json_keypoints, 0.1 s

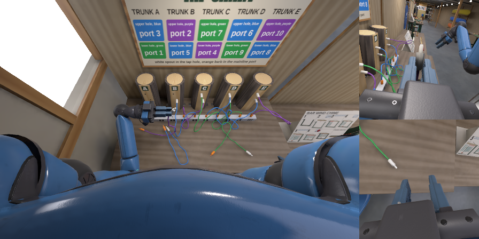R 211 -548 1095, 50 -22 -84, 19 -91 36, 36. L 397 50 1248, 1 -100 -1, -100 -1 0, 15. Base. Head 0 62. Camera 94 0 1738, 47 0 -88, 0 -100 0
{"right": {"points": [151.6, -521.7, 1195.2, 205.9, -522.7, 1084.6, 216.8, -574.1, 1104.8]}, "left": {"points": [396.7, 169.7, 1248.8, 380.0, 49.6, 1248.1, 414.6, 49.8, 1248.0]}, "base": [0.0, 0.0, 0.000], "head": [0.000, 1.081]}

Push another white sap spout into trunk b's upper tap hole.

{"right": {"points": [151.6, -521.7, 1195.3, 205.9, -522.7, 1084.7, 216.8, -574.1, 1104.8]}, "left": {"points": [396.8, 169.7, 1299.7, 387.5, 49.6, 1299.7, 407.5, 49.7, 1299.7]}}
